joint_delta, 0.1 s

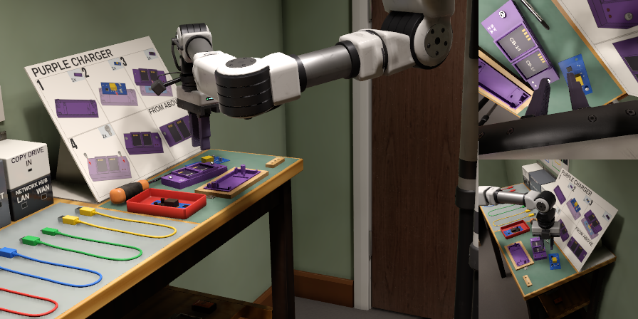R joints -42 82 86 111 95 96 -110, 689 -109 61, -1 0 -100, 65 -76 0, 28. Torso joints 614. Camera 292 1515 518, 18 -94 -29, -98 -18 -5

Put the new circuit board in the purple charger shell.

R555500498482506498378500
